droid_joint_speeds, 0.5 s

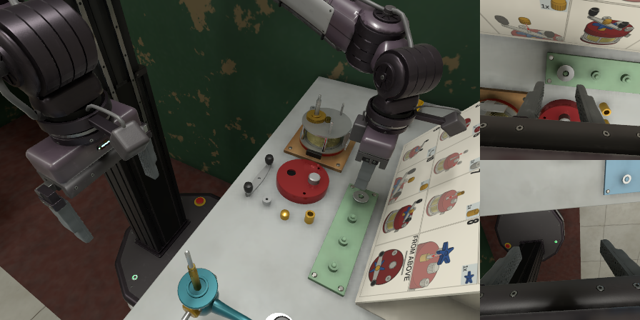R joints -49 -8 9 133 -14 -83 2, 210 -243 177, 0 0 -100, 0 -100 0, 110. L joints 15 -1 -21 65 -20 -79 42, 480 72 74, -1 1 -100, 3 -100 -1, 43. Torso joints 915. Base. Camera 485 -369 489, -39 60 -70, 86 51 -3

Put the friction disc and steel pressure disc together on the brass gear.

[0.00, 0.00, 0.00, 0.00, 0.00, 0.00, 0.00, 0.00, 0.08, -0.02, -0.04, -0.15, 0.02, 0.08, -0.03, 0.61, 0.000, 0.000, 0.000, 0.000]
